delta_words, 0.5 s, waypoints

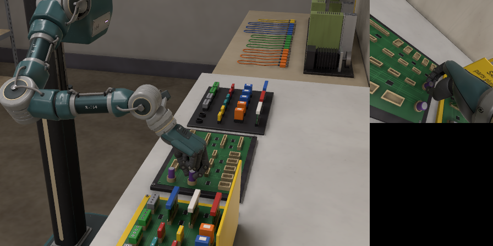R 19 649 1045, 5 100 0, 97 -4 -25, 7, tips 14 34 124, 23 56 125, 5 57 125, -10 43 56, -22 42 51. Base. Camera 697, 0 44 90, 100 0 0

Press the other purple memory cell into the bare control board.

R up 9 away 2 tipaway 0 open 3t500498500i500503500m500503500r500499500l501499501 B500500500
